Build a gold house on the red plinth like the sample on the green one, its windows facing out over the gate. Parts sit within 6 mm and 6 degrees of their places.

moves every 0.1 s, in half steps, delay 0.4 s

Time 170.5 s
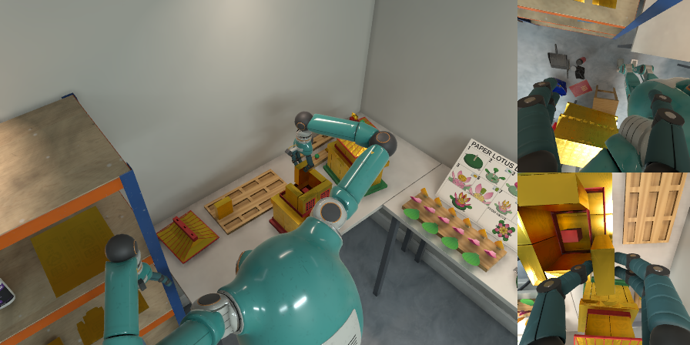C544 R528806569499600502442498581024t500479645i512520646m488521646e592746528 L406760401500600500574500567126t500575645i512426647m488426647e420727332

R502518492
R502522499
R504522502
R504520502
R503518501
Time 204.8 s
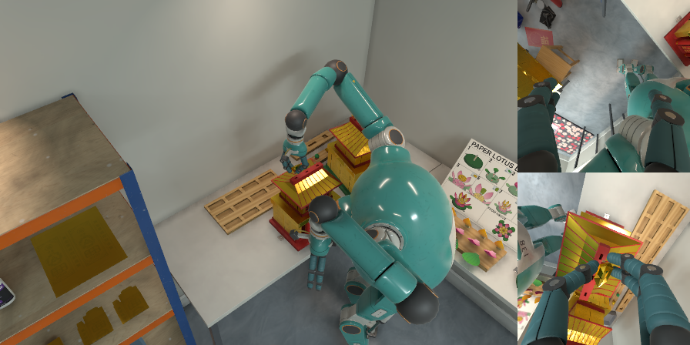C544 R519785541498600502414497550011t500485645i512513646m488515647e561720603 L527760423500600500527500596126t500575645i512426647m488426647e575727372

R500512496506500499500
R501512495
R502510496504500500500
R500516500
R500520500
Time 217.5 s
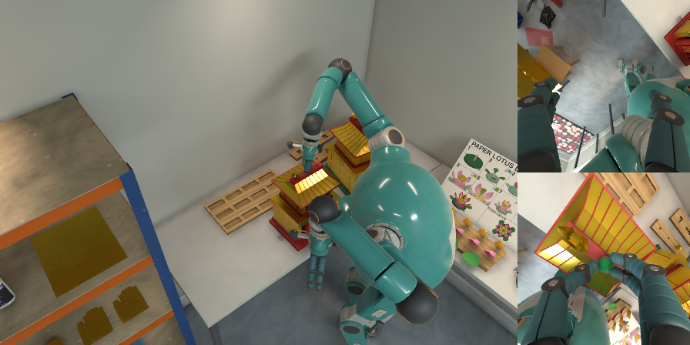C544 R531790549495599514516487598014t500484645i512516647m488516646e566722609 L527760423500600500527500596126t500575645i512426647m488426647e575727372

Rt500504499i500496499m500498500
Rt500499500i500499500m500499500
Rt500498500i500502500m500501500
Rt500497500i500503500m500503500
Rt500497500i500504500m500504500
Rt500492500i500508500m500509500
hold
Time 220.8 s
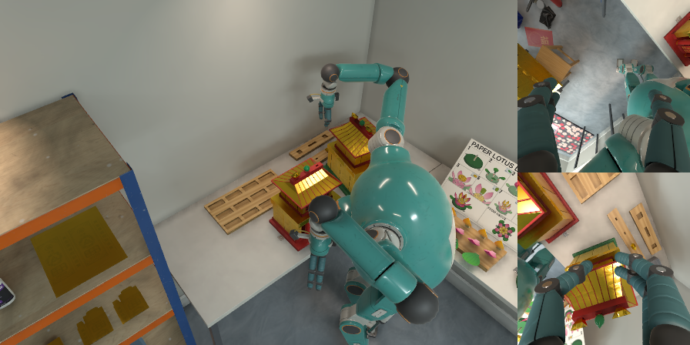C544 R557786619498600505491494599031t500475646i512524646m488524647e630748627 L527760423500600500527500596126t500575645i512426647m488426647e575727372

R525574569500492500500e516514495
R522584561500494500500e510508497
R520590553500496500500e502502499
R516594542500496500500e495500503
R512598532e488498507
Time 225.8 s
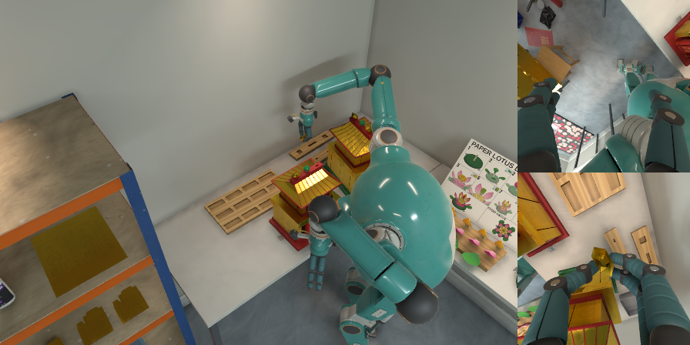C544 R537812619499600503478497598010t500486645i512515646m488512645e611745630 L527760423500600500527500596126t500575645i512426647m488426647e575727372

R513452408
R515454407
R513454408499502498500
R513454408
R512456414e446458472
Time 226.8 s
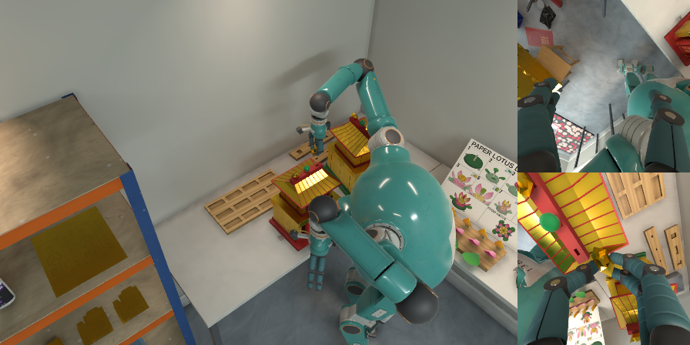C544 R543786568499600503481497598010t500486645i512515646m488512645e590732625 L527760423500600500527500596126t500575645i512426647m488426647e575727372

R499506498
hold
hold
R501504502499500503500
R503506501497500507500
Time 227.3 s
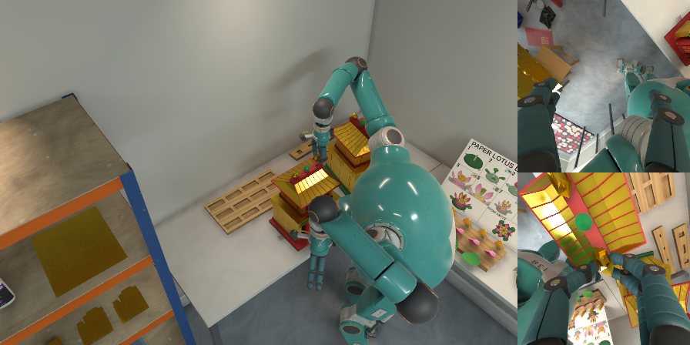C544 R544786559499600503482497598010t500486645i512515646m488512645e583729622 L527760423500600500527500596126t500575645i512426647m488426647e575727372

R504506500497500507500
R503506501499500505500
R500514500t500502499
R500520500
R500518500
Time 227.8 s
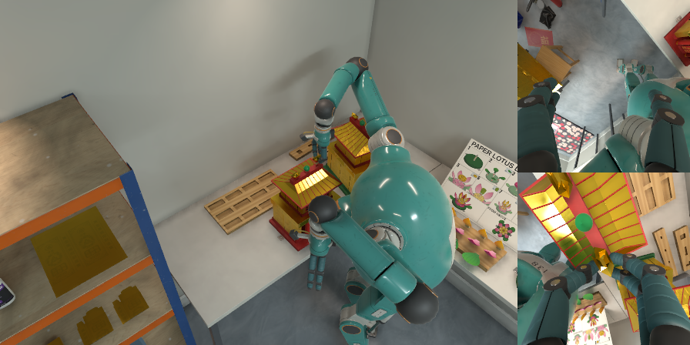C544 R544787559496600501482498598010t500486645i512515646m488512645e585730622 L527760423500600500527500596126t500575645i512426647m488426647e575727372

R500516500
R500514500
R500510500
R500506500
hold
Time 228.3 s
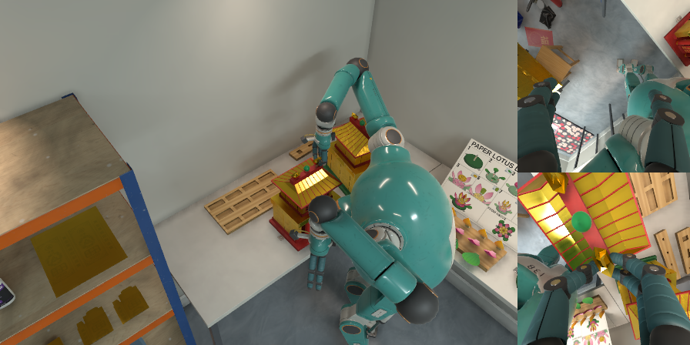C544 R545791559494600501482498598009t500487645i512515646m488512645e586731623 L527760423500600500527500596126t500575645i512426647m488426647e575727372

hold
Rt500501500i500498500
Ri500499500
Rt500499500i500501500m500501500
Rt500498500i500502500m500503500
Rt500496500i500504500m500504500
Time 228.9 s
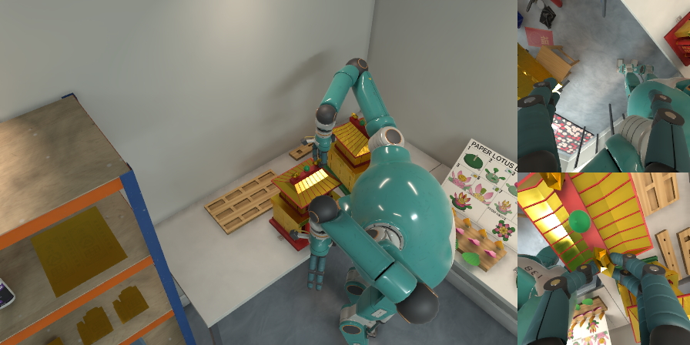C544 R545793559494600501482498598009t500487645i512515646m488512645e585732623 L527760423500600500527500596126t500575645i512426647m488426647e575727372

Rt500495500i500505500m500505501
Rt500492500i500505500m500509501
Rm500510501
Rm500511501
Ri500501500
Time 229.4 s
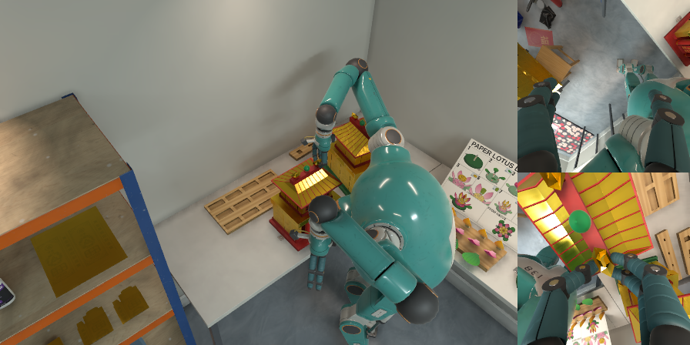C544 R545793559494600501482498598014t500484645i512518646m488514645e585732623 L527760423500600500527500596126t500575645i512426647m488426647e575727372

R500498500m500501501
R500484500m500498500
R503466501t500499500m500497500
R503460505
R503462512
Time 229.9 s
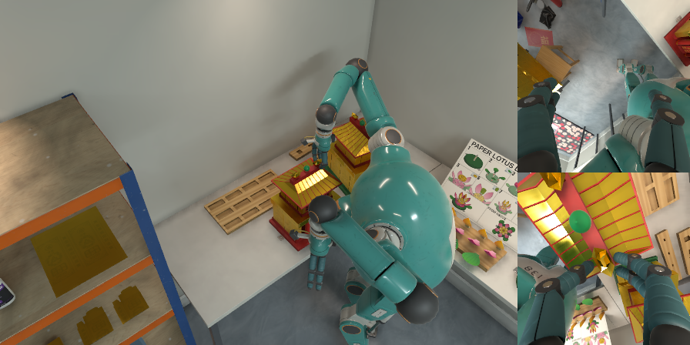C544 R545793559494600501482498598029t500477645i512522646m488526646e585732623 L527760423500600500527500596126t500575645i512426647m488426647e575727372

R505472532
R508484553t500495500i500505500m500504500
R512488574t500487500i500514500m500513500
R513488588500498500500t500480500i500520500m500519500
R514488594m500516500
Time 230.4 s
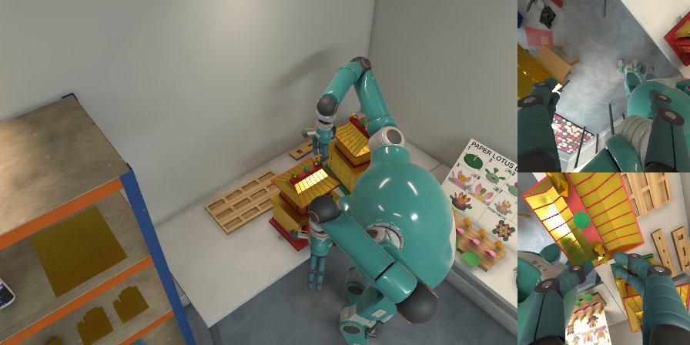C544 R545784561494600501482498598029t500476645i512522647m488523646e588730623 L527760423500600500527500596126t500575645i512426647m488426647e575727372

R514488594500500500500
R513488588t500497500
R512488579
R508490560
R506494541
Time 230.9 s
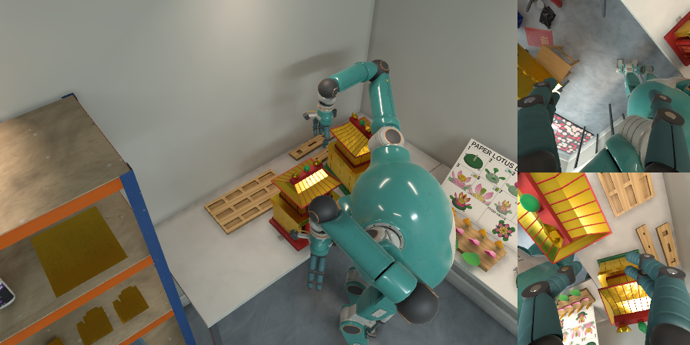C544 R549781584494600501481498598065t500458645i512540647m488540647e607738628 L527760423500600500527500596126t500575645i512426647m488426647e575727372

R503498521
R500500504500500500500
hold
hold
hold
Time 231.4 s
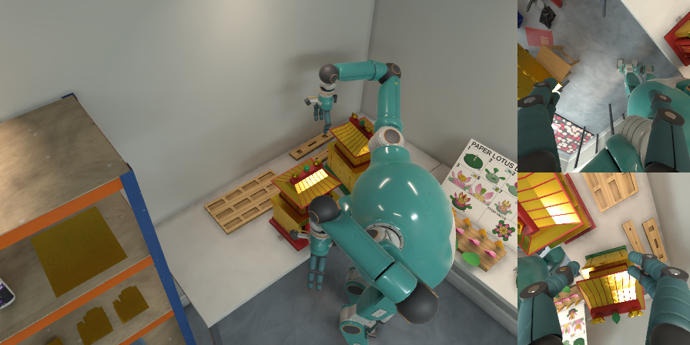C544 R551778601494600501482498598069t500456645i512543647m488543647e620742628 L527760423500600500527500596126t500575645i512426647m488426647e575727372

hold
hold
hold
hold
hold
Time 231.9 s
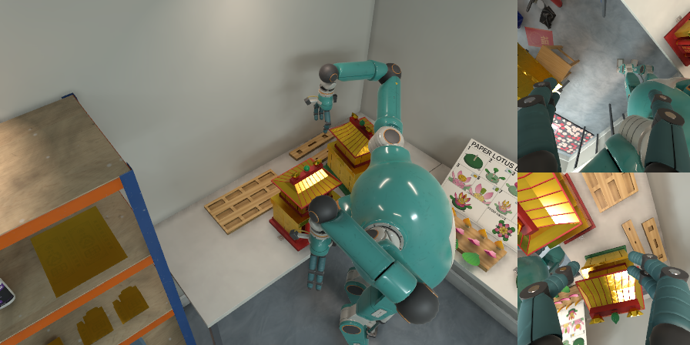C544 R551778601494600501482498598069t500456645i512543647m488543647e620743628 L527760423500600500527500596126t500575645i512426647m488426647e575727372

hold
hold
hold
hold
hold
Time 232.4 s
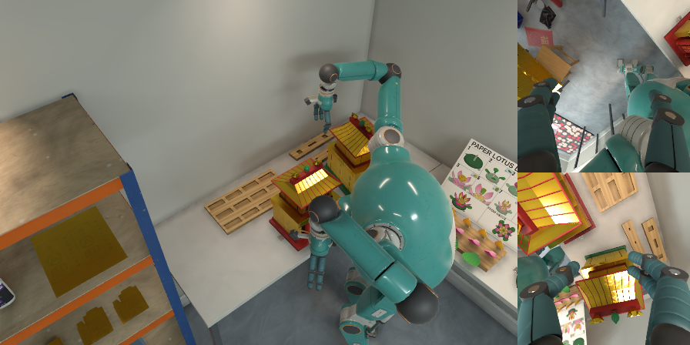C544 R551778601494600501482498598069t500456645i512543647m488543647e620743628 L527760423500600500527500596126t500575645i512426647m488426647e575727372

done
